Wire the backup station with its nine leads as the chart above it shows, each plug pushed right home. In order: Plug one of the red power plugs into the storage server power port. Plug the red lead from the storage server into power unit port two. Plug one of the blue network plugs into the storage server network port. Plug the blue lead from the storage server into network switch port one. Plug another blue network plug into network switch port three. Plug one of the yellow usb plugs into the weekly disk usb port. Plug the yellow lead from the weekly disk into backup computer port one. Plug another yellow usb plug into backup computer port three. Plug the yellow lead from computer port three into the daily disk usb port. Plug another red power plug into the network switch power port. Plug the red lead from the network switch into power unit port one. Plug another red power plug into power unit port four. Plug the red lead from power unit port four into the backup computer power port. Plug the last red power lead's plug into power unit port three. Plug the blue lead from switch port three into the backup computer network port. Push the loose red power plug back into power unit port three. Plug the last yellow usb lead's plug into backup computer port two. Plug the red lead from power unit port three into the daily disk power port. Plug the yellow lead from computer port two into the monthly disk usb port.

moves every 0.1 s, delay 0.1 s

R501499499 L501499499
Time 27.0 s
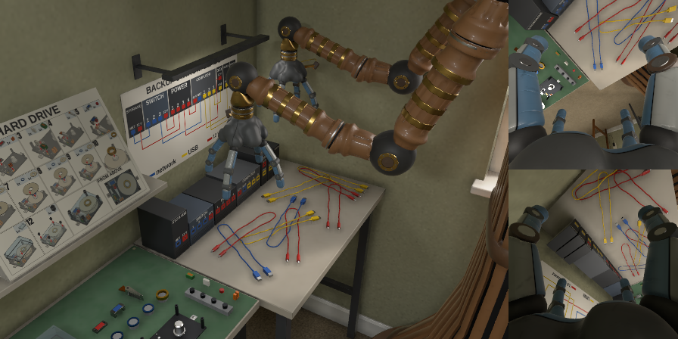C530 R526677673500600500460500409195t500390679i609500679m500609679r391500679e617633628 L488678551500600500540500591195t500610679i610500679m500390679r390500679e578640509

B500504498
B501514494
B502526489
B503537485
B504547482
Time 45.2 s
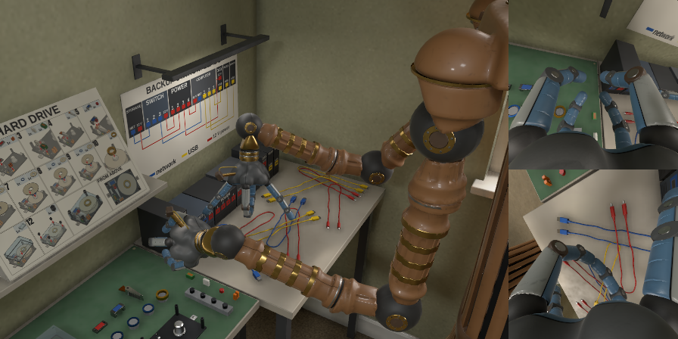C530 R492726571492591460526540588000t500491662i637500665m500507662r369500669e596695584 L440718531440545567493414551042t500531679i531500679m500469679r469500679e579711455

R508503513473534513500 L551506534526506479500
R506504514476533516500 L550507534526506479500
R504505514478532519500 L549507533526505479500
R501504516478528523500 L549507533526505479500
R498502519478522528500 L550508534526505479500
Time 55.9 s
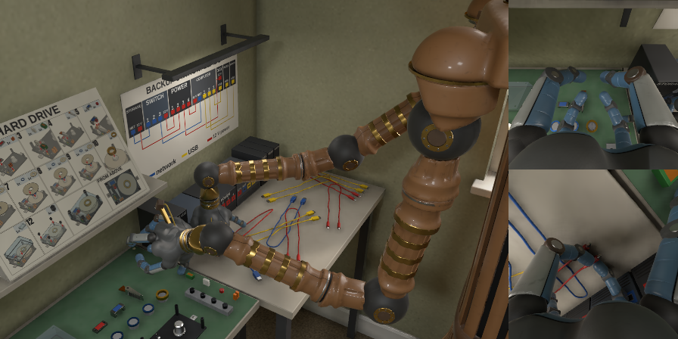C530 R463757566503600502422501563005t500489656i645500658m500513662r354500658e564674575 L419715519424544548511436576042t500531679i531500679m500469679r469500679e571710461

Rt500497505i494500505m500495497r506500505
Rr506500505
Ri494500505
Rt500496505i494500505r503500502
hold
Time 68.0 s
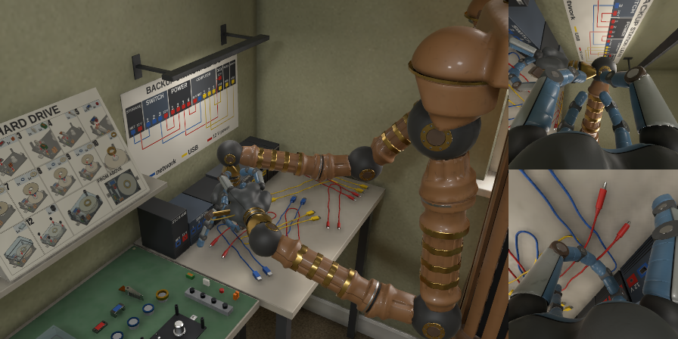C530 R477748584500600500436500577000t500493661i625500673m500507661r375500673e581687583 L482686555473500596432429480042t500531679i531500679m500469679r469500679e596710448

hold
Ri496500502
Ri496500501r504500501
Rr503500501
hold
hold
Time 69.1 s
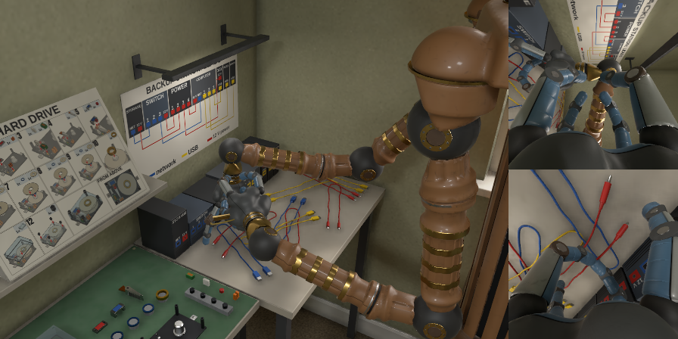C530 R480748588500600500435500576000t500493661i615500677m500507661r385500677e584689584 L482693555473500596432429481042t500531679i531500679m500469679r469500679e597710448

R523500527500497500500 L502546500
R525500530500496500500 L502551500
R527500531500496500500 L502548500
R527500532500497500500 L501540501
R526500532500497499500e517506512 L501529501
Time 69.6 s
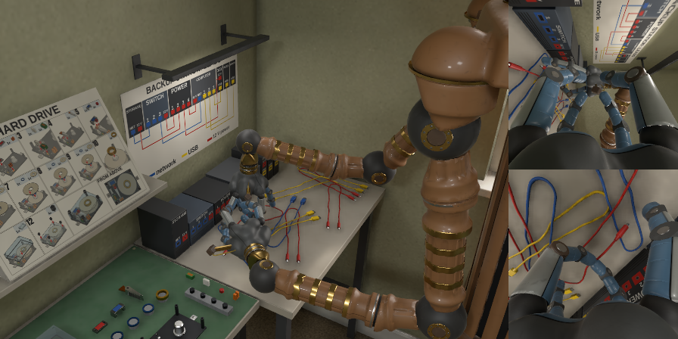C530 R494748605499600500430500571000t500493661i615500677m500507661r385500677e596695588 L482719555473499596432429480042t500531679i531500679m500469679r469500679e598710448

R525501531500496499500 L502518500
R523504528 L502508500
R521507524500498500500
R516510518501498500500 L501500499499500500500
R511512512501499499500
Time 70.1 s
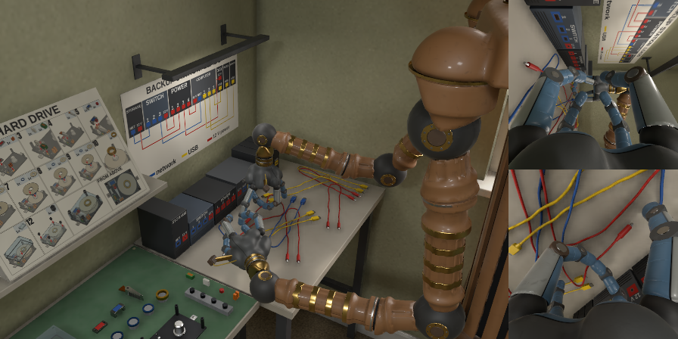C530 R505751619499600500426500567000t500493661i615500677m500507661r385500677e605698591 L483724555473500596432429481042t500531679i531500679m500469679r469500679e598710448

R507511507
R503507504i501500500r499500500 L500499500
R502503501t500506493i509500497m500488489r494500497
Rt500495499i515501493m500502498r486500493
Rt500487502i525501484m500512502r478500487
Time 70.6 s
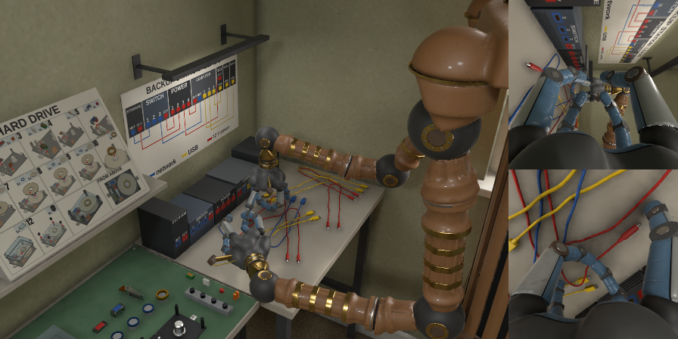C530 R507755621500600500426500567000t500492660i623500674m500507660r380500675e606699591 L483724555473500596432429481042t500531679i531500679m500469679r469500679e597710448

Rt500486503i521500485m500515504r476500484
Rt500488503i515500489m500515504r481500486
Rt500496501i508500493m500506502r490500492
Rm500501500r495500496
Rt500502499
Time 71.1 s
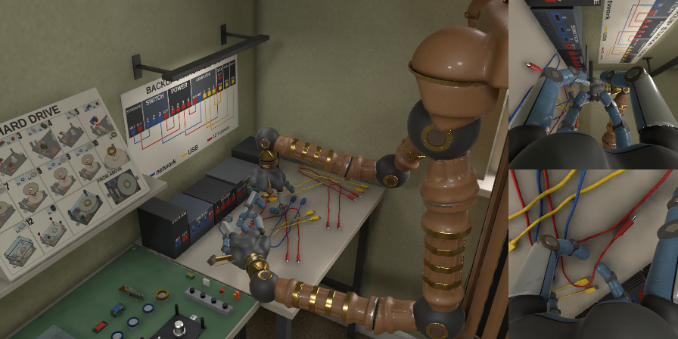C530 R507755621500600500426500567025t500478663i643500660m500522663r355500658e606699591 L483724555473500596432429481042t500531679i531500679m500469679r469500679e597710448

Ri505500496
Rt500501500i505500496
R499493497499500501500
R497485494499499503500
R493477489498498505500
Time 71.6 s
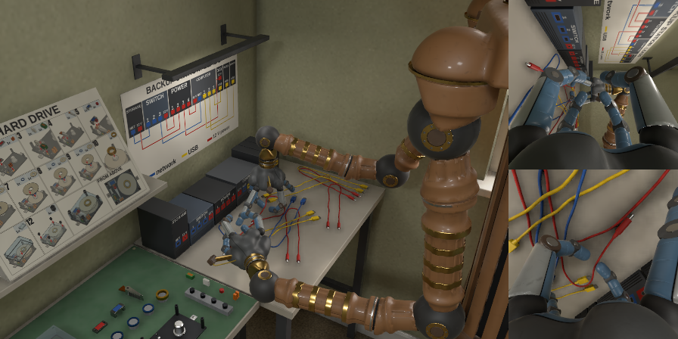C530 R506752620498600499425499567023t500479663i646500658m500521663r354500657e606699591 L482724555473500596432429481042t500531679i531500679m500469679r469500679e597710448

R489473484496498507500
R486475481496497508500
R486482480496497508500
R489491483496497507500
R493499488497497506500
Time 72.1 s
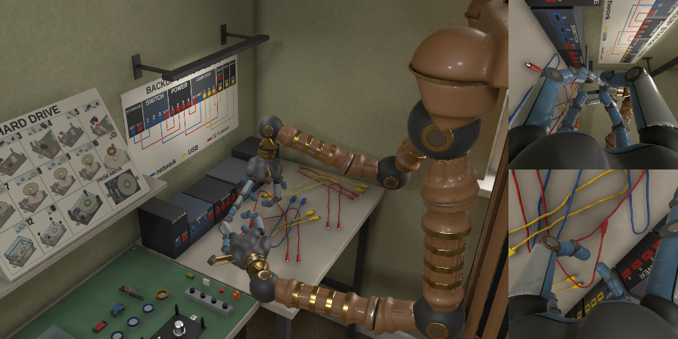C530 R498741610485599492422493563022t500479663i646500658m500521663r354500657e606699589 L483724555473500596432429481042t500531679i531500679m500469679r469500679e597710448

R497501494
hold
hold
R501499500
hold
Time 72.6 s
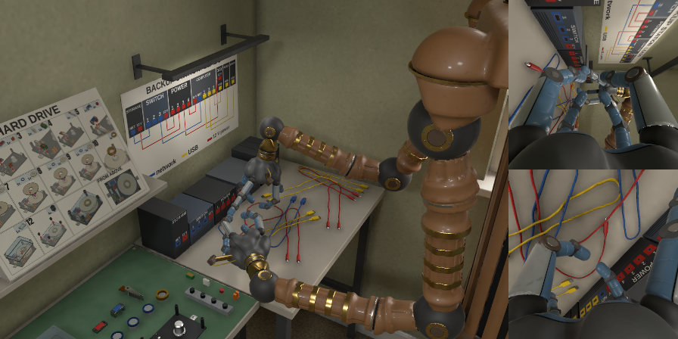C530 R497741609482598490422492562022t500479663i646500658m500521663r354500657e607700588 L482724555473500596432429481042t500531679i531500679m500469679r469500679e597710448

L500499499
L496498497497499503500
L490496495492497507500
L480493492486495513500
R500499498 L471491488481494518500
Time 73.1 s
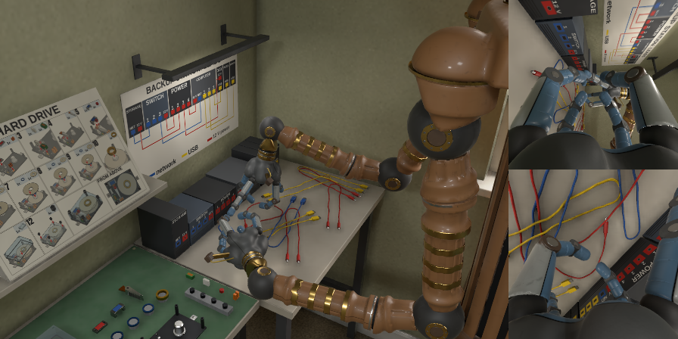C530 R497741609482598490422492562022t500479663i646500658m500521663r354500657e607700588 L477723553468509594441420487042t500531679i531500679m500469679r469500679e596710448

R497499493 L464488485476493522500
R493499485500498500500 L459487484471492525500
R487499473501496500500 L457487483469492526500
R481500462501495501500 L457488483469492526500
R475500452501494501500 L457489483468493525500
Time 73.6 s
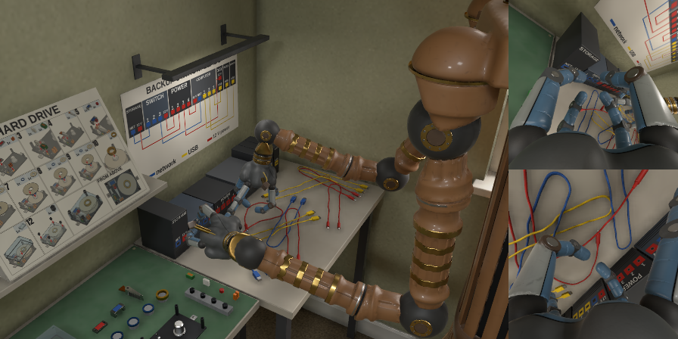C530 R491741597482598490419491558022t500479663i646500658m500521663r354500657e603699586 L453718544446535576483406531042t500531679i531500679m500469679r468500679e588711453

R472499446501494501500 L458491483467494523500
R474498450501494501500 L463494485470495520500
R479499458501494501500e481491496 L469496488475496517500
R486499469500496502500 L479497492481497512500
R492498481500498501500 L488499496488498508500
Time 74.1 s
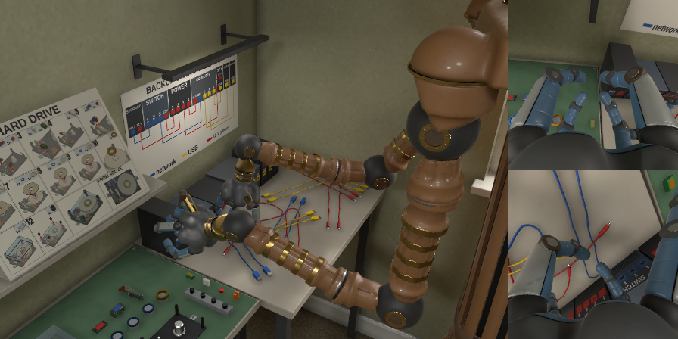C530 R478742573483598491413489549022t500479663i646500658m500521663r354500657e592695583 L433715535426545551509432573042t500531679i531500679m500469679r468500679e577711459

R497498491 L495499499494499504500
hold
hold
hold
hold
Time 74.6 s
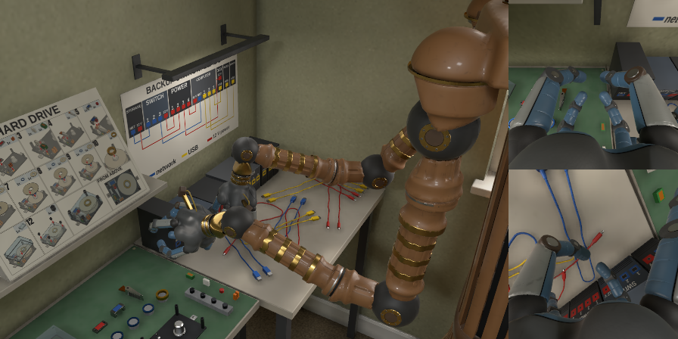C530 R477741570483598491413489548022t500479663i646500658m500521663r354500657e591694582 L431715535424545548511437577042t500531679i531500679m500469679r469500679e577711460

hold
hold
L502499500
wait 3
R499503498501500499500
R497507495502500496500
R495513491505499493500
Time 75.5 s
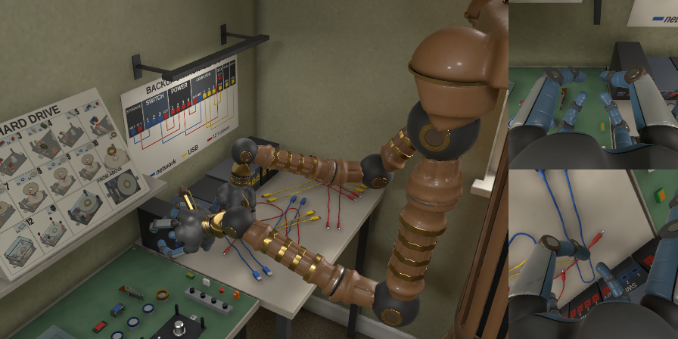C530 R476743569485599492413491548022t500479663i646500658m500521663r354500657e589693582 L432715535424545548511437577042t500531679i531500679m500469679r468500679e577711460

R493519488506499491500
R493522487506500491500
R494522489506500492500
R496519492504500495500
R499515496502500498500
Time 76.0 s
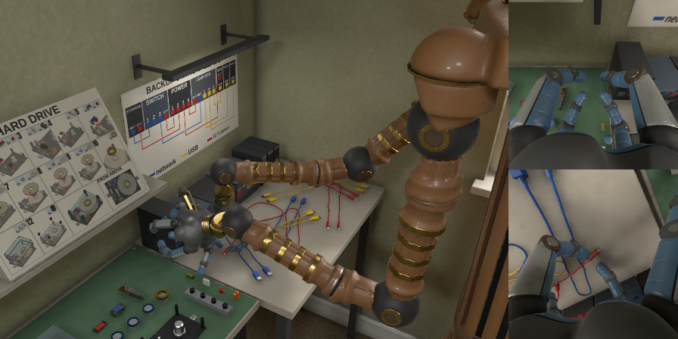C530 R472755563502600503412500547022t500479663i646500658m500521663r354500657e575684577 L431716535424545548510437577042t500531679i531500679m500469679r468500679e577711460

R501510499
R501505500t500503500m500497500 L502499501
R502505500t500505500m500495500
hold
Rt500504501m500496501
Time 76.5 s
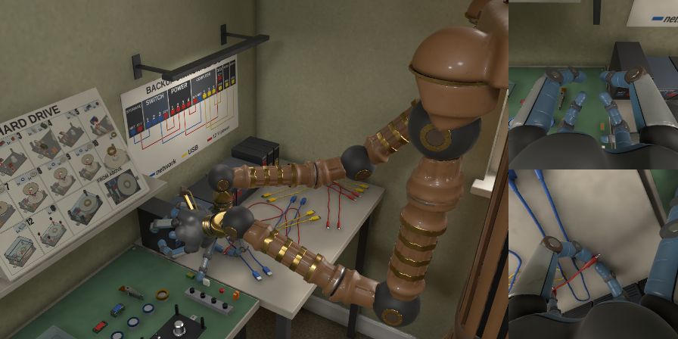C530 R472758563501600503412500547012t500484662i647500657m500516662r353500656e574683576 L432715535424545548511437577042t500531679i531500679m500469679r468500679e577711460

Rt500503501m500497501
Rt500501500i499500501m500498499r502500502
Rt500505496i496500504m500491493r506500505
Rt500509493i492500507m500485489r507500506
Rt500508494m500487490
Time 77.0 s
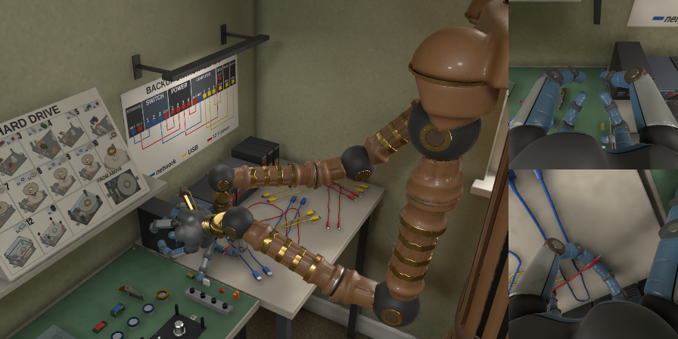C530 R472758563501600503412500547005t500488661i647500657m500512660r353500656e574683577 L432716535424545548511437577042t500531679i531500679m500469679r468500679e577711460

Rm500488492r507500506
Ri491500507m500489493
Rt500507495
Rm500490493
Rt500507496i493500506
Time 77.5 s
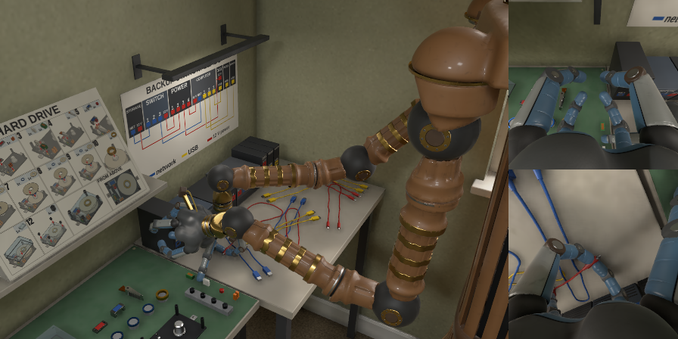C530 R472758563501600502412500547004t500488661i646499657m500512660r353500656e574683576 L432716535424545548511437577042t500531679i531500679m500469679r468500679e577711460

Rm501491494
Rt500506496
R502503501m500492495
R502500501t500505496m500493495
R503496501r507500506
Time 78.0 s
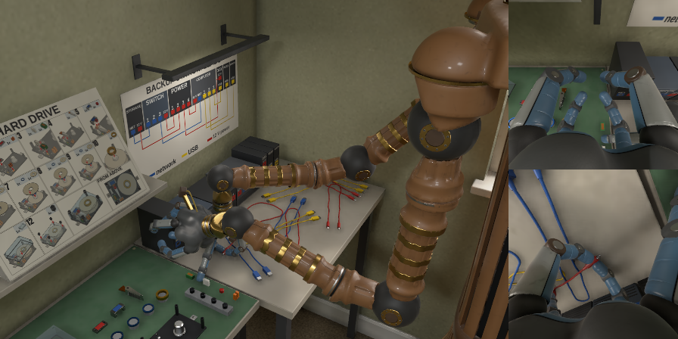C530 R472757563501600503412500547005t500488661i646499658m500512661r354500657e574683577 L432716535424545548511437577042t500531679i531500679m500469679r468500679e577711460

R503489502t500504497m500494496r507500506
R504482503i492501506r508500506
R504476503500502500500i492501506r508500506
R506474503500506500500t500505496i492500506m500492494r508500506
R509477504500514499500t500510492i492500505m500485488r508500505
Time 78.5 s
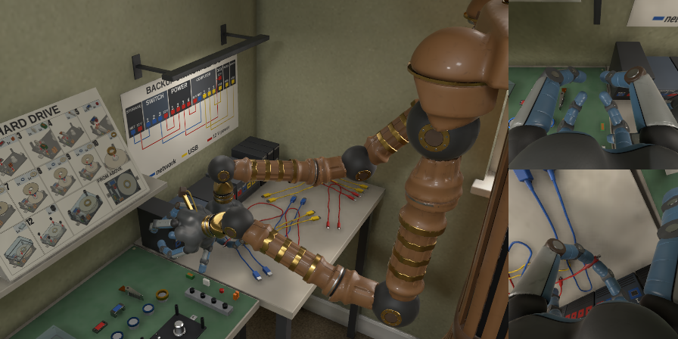C530 R473747565501600503414499551005t500488661i635500667m500512661r366500667e576684578 L432715535424545548511437577042t500531679i531500679m500469679r468500679e577711460

R513482503500522499500t500513489i492500505m500481484r508500505
R516486503500531499500i492500505r508500505
R518488503500538499500t500513490i492500505r508500505
R519491503500542499500i491500505r509500505e510508495
R519492504499543499500e511508496 L502499501
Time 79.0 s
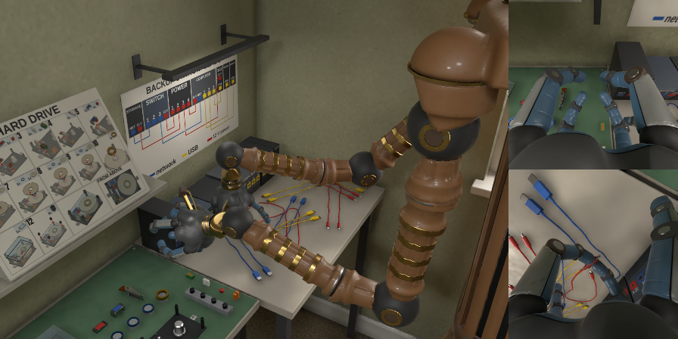C530 R482740566503600501461501592003t500489661i622500674m500512661r377500674e582689575 L432715535424545548511437577042t500531679i531500679m500469679r468500679e577711460

R517493505496543499500 L506500503503500498500
R516494506493542500500i497500501m500481485r504500502 L513501506507501494500
R515496507489540502500 L521502510512502490500
R514498508485539505500i497500501 L528502514517503486500
R512499510482538508500 L536504518521504483500
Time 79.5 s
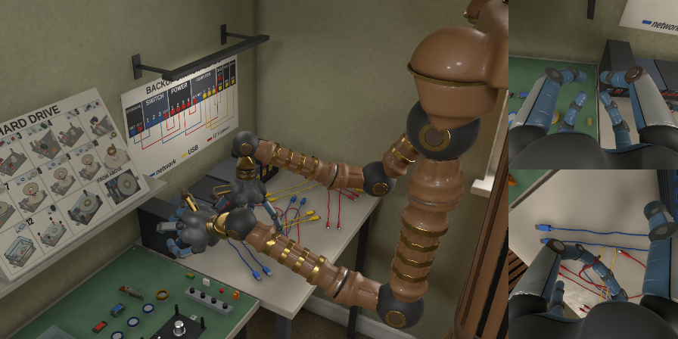C530 R490737569494598482539519590003t500489661i617500677m500512661r383500677e594697572 L440717540433546558502423564042t500531679i531500679m500469679r468500679e580711458

R511499510481536512500 L541506521524505480500
R509498511481532516500 L542506522526506479500
R508497512480528520500 L542506522527505479500
R506495515479521526500 L542507522527505478500
R504493518479514530500 L542508522526506479500
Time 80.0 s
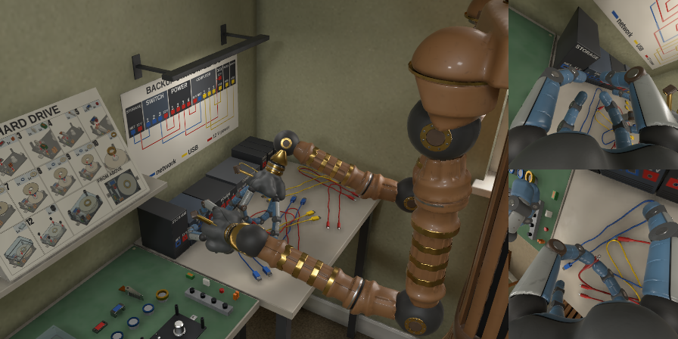C530 R492735575448577462565564541003t500489661i616500677m500512661r384500677e623709567 L464720552455534583470407521042t500531679i531500679m500469679r468500679e590711452

R501492519481507530500 L538507520523505482500
R499492520484503530500 L533507517520504484500
R497491520485501529500 L530507516519504484500
R496490519485501529500 L530506515519504485500
R495489518486501527500 L528505514517504487500
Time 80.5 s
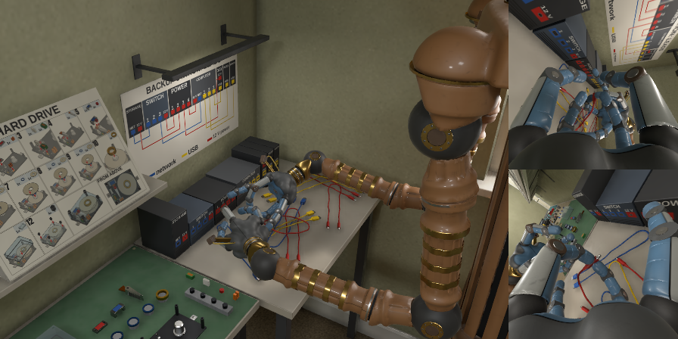C530 R490728585417524450522597511003t500489661i616500677m500512661r384500677e637711565 L483723563469510595441420490042t500531679i531500679m500469679r468500679e597710448

R496490514489500521500 L521504510513503490500
R497492509493500514500 L514502506509501493500
R498496504497501507500 L507501503
R500498500 L503500501501501500500
hold
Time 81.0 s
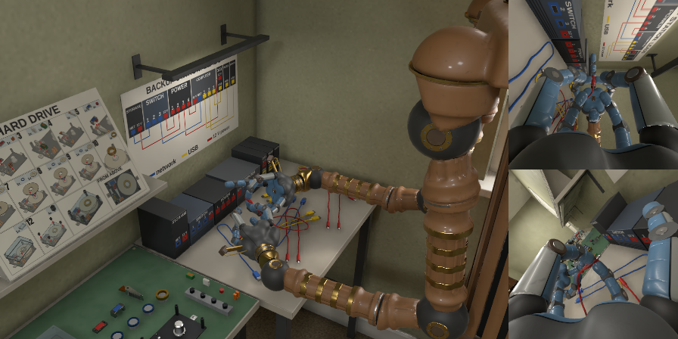C530 R489724590414500449500600499003t500489661i616500677m500512661r384500677e635710567 L489724566472500596432429481042t500531679i531500679m500469679r468500679e599710448

L500499499
hold
hold
R501500499
L500499499
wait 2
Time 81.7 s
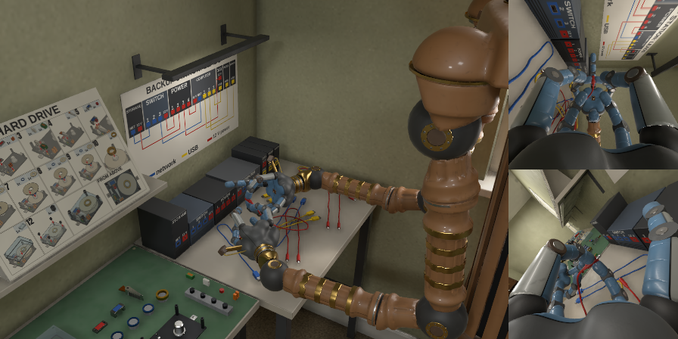C530 R489724590414500449500600500003t500489661i616500677m500512661r384500677e635710567 L489724566473500596432429481042t500531679i531500679m500469679r468500679e599710448

hold
hold
hold
B498496500
B493484500
B487469501
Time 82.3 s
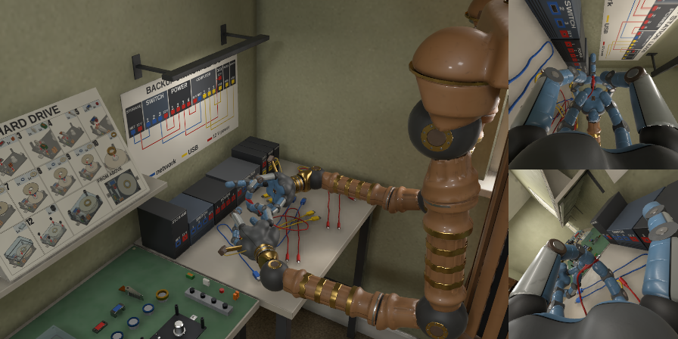C530 R490724591414500449500600500003t500489661i616500677m500512661r384500677e637710569 L491724567473500596432429481042t500531679i531500679m500469679r469500679e601710450

B483459501
B481455500
L502499501 B482459500
R498500498 B487469501
B493484501
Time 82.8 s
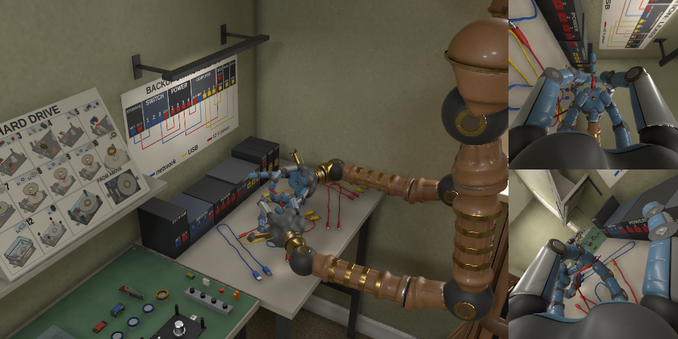C530 R512724606414499449499600499003t500489661i616500677m500512661r384500677e656710582 L512724582472500596433428481042t500531679i531500679m500469679r468500679e621710463

hold
hold
hold
hold
hold
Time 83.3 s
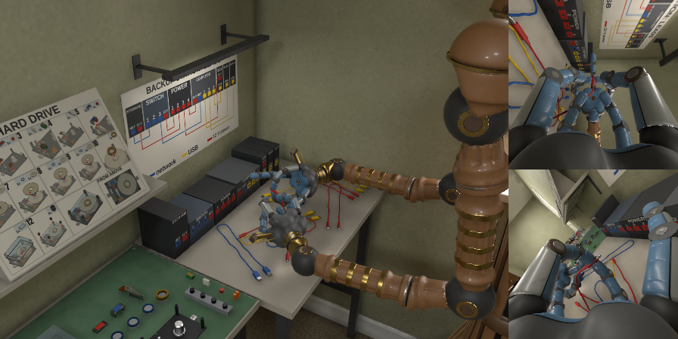C530 R510724605414500449500600500003t500489661i616500677m500512661r384500677e657710583 L511724581472500596432429481042t500531679i531500679m500469679r469500679e621710464

hold
hold
hold
hold
hold
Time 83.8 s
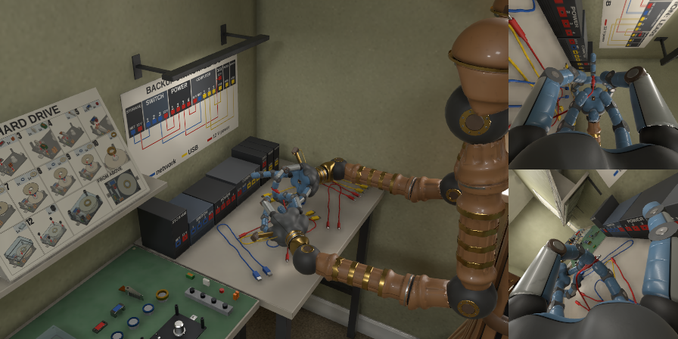C530 R511724605414500449500600500003t500489661i616500677m500512661r384500677e657710583 L512724582472500596432429481042t500531679i531500679m500469679r468500679e622710464

hold
R500499501 L500499501
R499499502 L499499502
R498498503 L498499503
R498498503 L498499503
R499499502 L500499502
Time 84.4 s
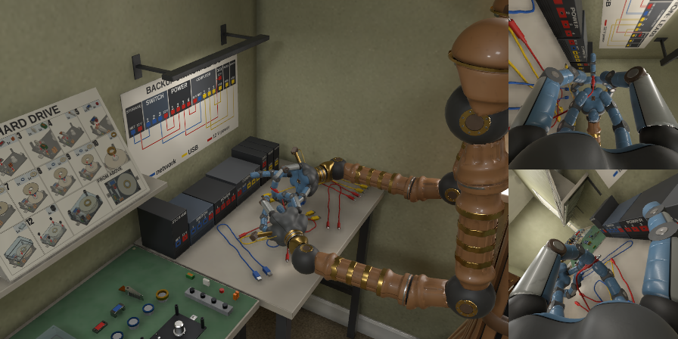C530 R510724606414500449500600500003t500489661i616500677m500512661r384500677e656710584 L511724583472500596432429481042t500531679i531500679m500469679r468500679e620710464

R500499500501501500500
hold
R501499499500500500500
hold
hold
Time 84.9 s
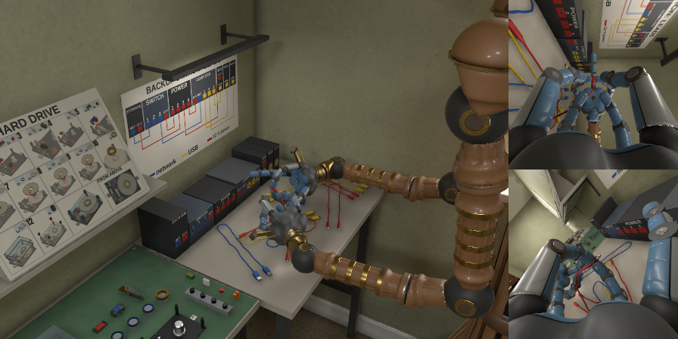C530 R510724607414500450500600500003t500489661i616500677m500512661r384500677e656710584 L511724583472500596432429481042t500531679i531500679m500469679r468500679e620710464

R501499501
Rt500513489m501482486r501500500 L501499500
hold
hold
hold
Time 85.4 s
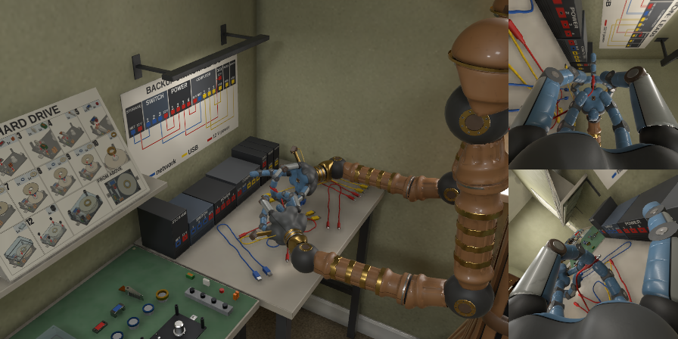C530 R510724607414500450500600500003t500489661i616500677m500512661r385500677e656710584 L511724583472500596432429481042t500531679i531500679m500469679r468500679e620710465

L503499502500499499500t500495500i495500500m500505500r505500500
L506499505500498499500r510500500
L509500510500497500500t500495500i495500500m500505500r505500500
L512500515500495500500t500495500i495500500m500505500r505500500
L512499519500495500500t500495500i495500500m500505500r503500500
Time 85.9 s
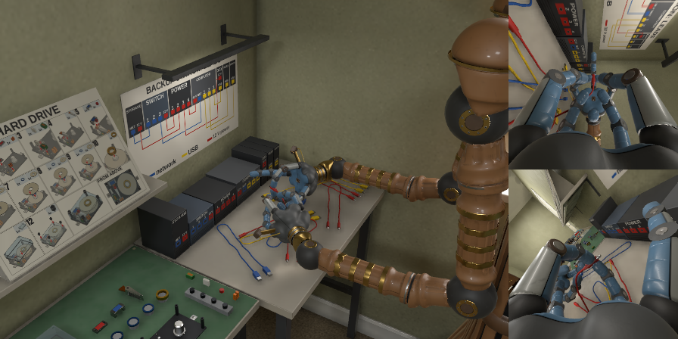C530 R510724607414500450500600500003t500489661i616500677m500512661r385500677e656710584 L514724588468501595433430477031t500525679i526500679m500474679r475500679e623710464

L509499522500496500500t500498499i497500499m500503499r504500499
L505499522500497500500t500493497i489500495m500511495r512500495
L501499520t500499500i497500499m500503499r503500499
L499500516500499500500t500495498i493500497m500507497r506500497
L499500512t500494497i492500496m500508496r508500496
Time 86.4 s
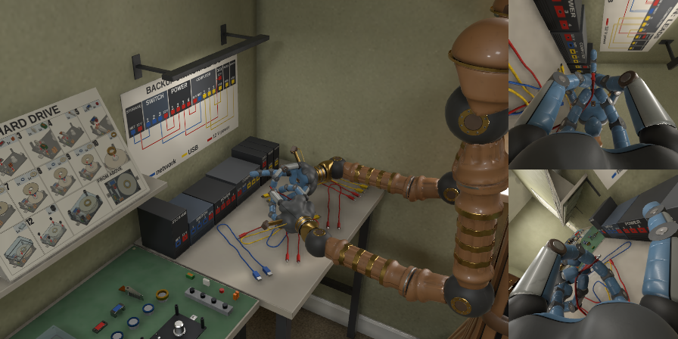C530 R510724607414500450500600500003t500489661i616500677m500512661r385500677e656710584 L516724599463501593434430474018t500520678i518500677m500482677r483500677e620710466

L500498507t500502501i503500502m500497502r495500502
L500499503
hold
Li504500502m500496502
Lt500498501i499500501m500501501r501500501
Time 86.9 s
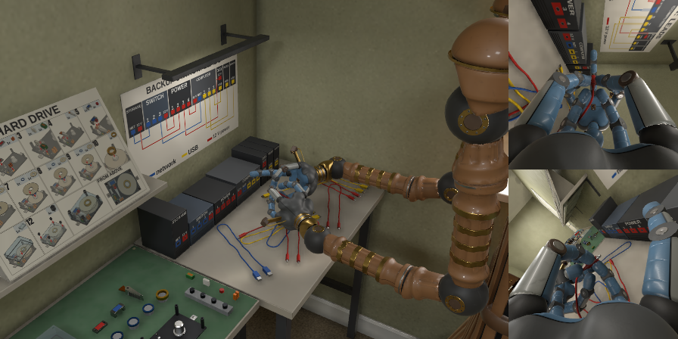C530 R510724607414500449500600500003t500489661i616500677m500512661r385500677e656710584 L515724602463501593434430474023t500522679i521500679m500479679r479500678e618710467

Lt500495500i496500500m500504500r504500500
Lt500495500i495500500m500505500
Lt500494500i495500500m500505500r505500500
Lt500495500i495500500m500505500r505500500
Lt500495500i495500500m500505500
Lt500495500i494500500m500506500r505500500
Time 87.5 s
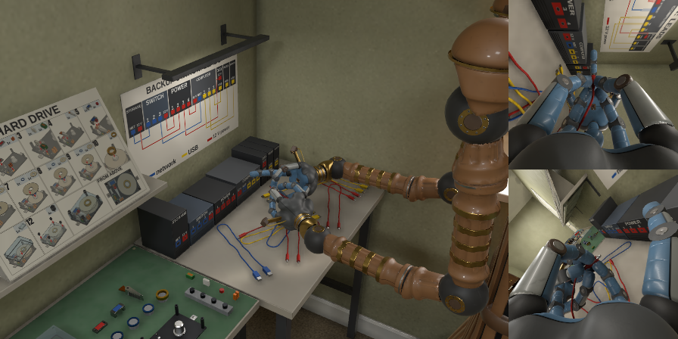C530 R510724607414500450500600500003t500489661i616500677m500512661r385500677e656710584 L515724601463501593434430474009t500514679i515500679m500485679r484500679e618710467

Lt500500499i494500500m500506500r505500500
Lt500501499i499500499m500506499r505500500
Lm500501499r506500499
R501499499 Lt500496498i493500496m500507496r506500497
Lt500489495i483500491m500516491r514500491
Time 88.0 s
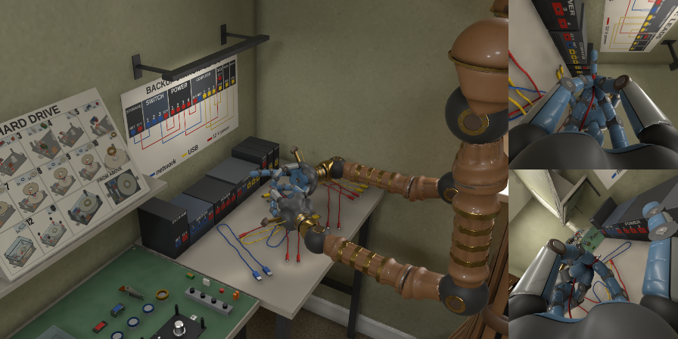C530 R510724607414500449500600500003t500489661i616500677m500512661r385500677e656710584 L515724601463501593434430474005t500514679i513500679m500489680r489500680e618710467

Lt500486492i477500487m500521487r519500487
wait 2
L501499500t500488493
hold
Rm499481486
hold
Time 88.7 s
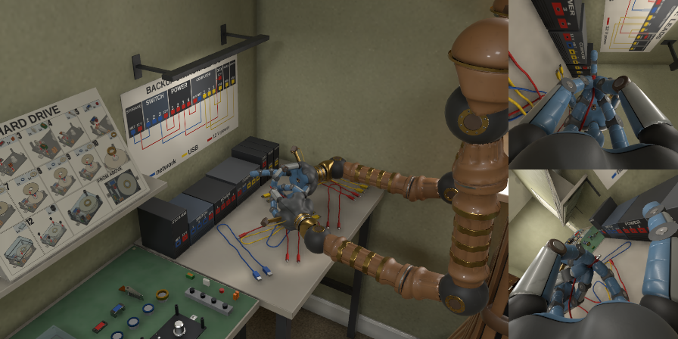C530 R510724607414500450500600500003t500489661i616500677m500512661r385500677e656710584 L515724602463501593434430474001t500512678i511500679m500491679r490500679e618710467

hold
Rt500507495m500490493
Rt500501500m501500500
Rt500499500m500501500
Rt500498499m500501499
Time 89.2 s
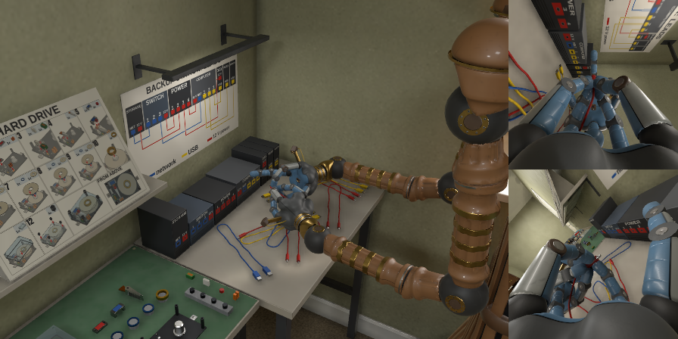C530 R510724607414500450500600500005t500488662i616500677m500513662r385500677e656710584 L515724601463501593434430474001t500512678i511500679m500491679r490500679e618710467

Rt500498499m500501499 Lt500486492i477500486m500522486r521500486
Rt500498499m500502499 Lt500487493i479500488m500520488r519500488
Rt500492501i512500494m500509501r487500494 Lt500488493m500519488r518500488
Rt500490501i520500489m500510501r483500491
Ri523500486m500507502r483500490 Li479500487
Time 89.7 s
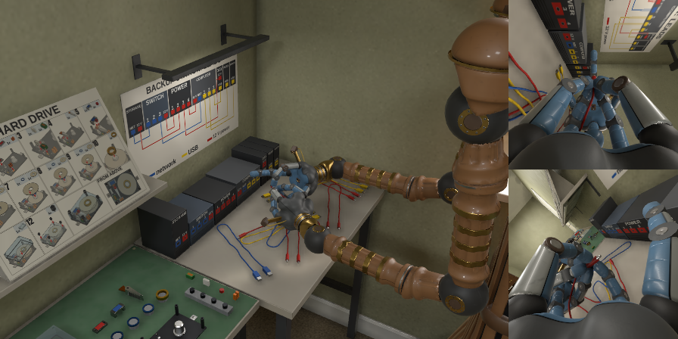C530 R510724607414500449500600500016t500482662i621500675m500518661r379500675e656710584 L515724602463501593434430474001t500512679i510500679m500491679r490501679e618710467

Rt500498501i516500489r485500490
Ri512500491m500500501r487500491
Rr486500490 Lt500486491i477500485m500522485r521499486
R504499499i505500496r485500489 Lt500484490i474500483m500524483r524499484
R508499501r484500487 Lt500482489i472500481m500527481r526499482
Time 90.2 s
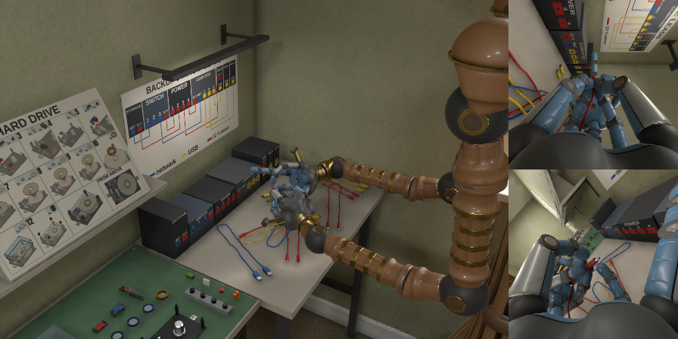C530 R510724607413500450500600500025t500478663i645500659m500522663r368500669e656710584 L515724601463501593434430474001t500511678i510500679m500491679r490501679e619710467

R514499505i501500499r482500485 L496499498499500502500
R521498509501499499500r482500484 L491499494496499504500
R526492514505501496500r482500483 L483500487491498509500
R528483517510502493500r484500484 L475501478486497514500
R525473520517504489500i502500498 L468503471482496518500
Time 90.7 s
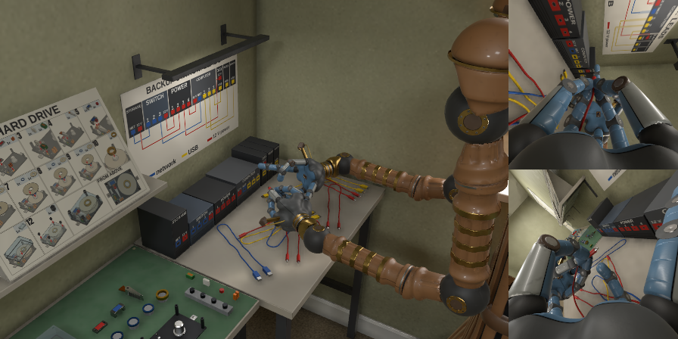C530 R519721613412507453504600506025t500478663i644500659m500522663r353500657e663711581 L510725597460506591442421480000t500511678i510500679m500491679r490501679e618710466

R520466521523506486500r498500498 L462504466478494521500
R516464522527508484500r501500501 L460504464477493523500
R514467521530508483500 L460504464477493523500
R513471520530508483500r501500501 L461504464477492522500
R513479518528507485500 L460505464477492523500
